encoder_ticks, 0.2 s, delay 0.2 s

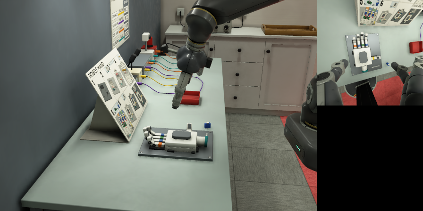R joints -83 18 -92 116 -15 60 82, 526 -70 227, 18 -31 -93, -29 -92 25, 123, tips 0 -75 176, 30 122 159, 0 72 178, -30 122 159. Torso joints 656. Camera 578 1099 643, 2 -93 -38, -100 -3 0
1101,2249,1006,3367,1876,2732,2983,123,0,-75,176,30,122,159,0,72,178,-30,122,159,656

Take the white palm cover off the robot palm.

1207,2093,1090,3408,1915,2662,2815,124,0,-75,176,30,125,156,0,73,178,-30,125,156,656
